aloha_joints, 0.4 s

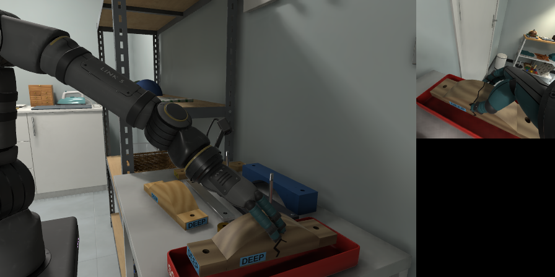R joints 45 1 19 122 -65 21 132, 469 -246 906, 61 0 -79, 0 -100 0, 50, tips 13 8 105, 19 70 105, 3 71 105. Torso joints 404. Base. Camera 229 -571 1118, 39 90 -20, 92 -40 1
[0.790, 0.013, 0.333, 2.129, -1.133, 0.369, 2.297, 0.62, 0.013, 0.008, 0.105, 0.019, 0.070, 0.105, 0.003, 0.071, 0.105, 0.404, 0.000, 0.000, 0.000]

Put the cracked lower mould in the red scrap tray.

[0.777, 0.057, 0.316, 2.201, -1.520, 0.322, 2.707, 0.43, 0.017, 0.048, 0.093, 0.017, 0.044, 0.100, 0.003, 0.056, 0.102, 0.404, 0.000, 0.000, 0.000]
